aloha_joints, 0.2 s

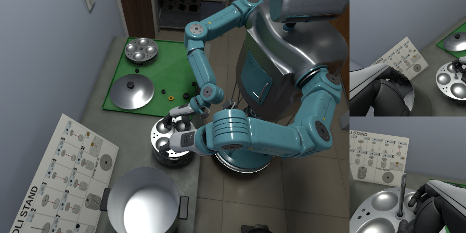R joints 98 -7 -95 78 -137 88 -38, 578 118 136, 37 40 -84, 74 -67 0, 19, tips 16 23 107, 17 70 108, 6 43 74. L joints 120 37 -75 50 96 -93 -7, 604 301 368, -14 -3 -99, -88 45 11, 96, tips 15 12 123, 21 -106 124, 4 -106 125. Torso joints 281. Base. Camera 717 536 989, -17 -49 -86, -93 36 -2
[2.099, 0.641, -1.303, 0.874, 1.675, -1.630, -0.128, 1.00, 0.015, 0.012, 0.123, 0.021, -0.106, 0.124, 0.004, -0.106, 0.125, 1.718, -0.127, -1.666, 1.362, -2.392, 1.530, -0.657, 0.20, 0.016, 0.023, 0.107, 0.017, 0.070, 0.108, 0.006, 0.043, 0.074, 0.281, 0.000, 0.000, 0.000]

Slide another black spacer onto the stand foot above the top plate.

[2.098, 0.642, -1.302, 0.874, 1.676, -1.630, -0.129, 1.00, 0.015, 0.012, 0.123, 0.021, -0.106, 0.124, 0.004, -0.106, 0.125, 1.742, -0.079, -1.646, 1.512, -2.362, 1.691, -0.534, 0.20, 0.017, 0.023, 0.107, 0.017, 0.070, 0.108, 0.007, 0.043, 0.074, 0.281, 0.000, 0.000, 0.000]
